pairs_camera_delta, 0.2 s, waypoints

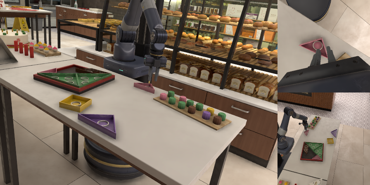R 74 -74 1274, -12 92 37, 98 5 19, 22. Base. Camera 1269, 11 -93 -36

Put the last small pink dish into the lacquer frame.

position x=+0 y=+2 z=+2 rotation rx=+0.0 ry=+0.1 rz=+0.0 | base forward=+0 left=+0 turn_left=+0.0
